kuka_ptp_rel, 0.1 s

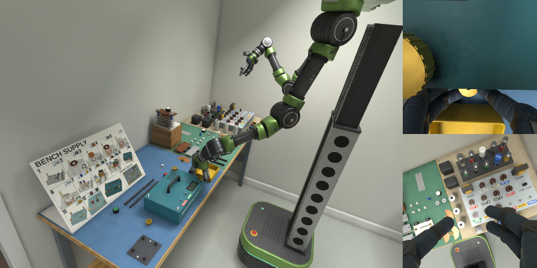R joints 17 12 128 48 -110 110, 534 -265 1243, 37 -4 -93, -26 -96 -6, 42, tips 0 -30 145, 12 29 147, -12 29 146. L joints 39 10 58 39 -43 115, 469 476 821, 0 0 -100, 100 -4 0, 17, tips 0 18 145, 12 -17 147, -12 -16 147. Torso joints 828. Base. Camera 111 1299 1556, 36 -81 -46, -89 -45 9

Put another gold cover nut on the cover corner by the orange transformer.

R: GRIP(41.6)
L: PTP_REL {A1 0.01, A2 -1.11, A3 3.95, A4 -1.56, A5 -2.31, A6 2.27}
L: GRIP(1.6)
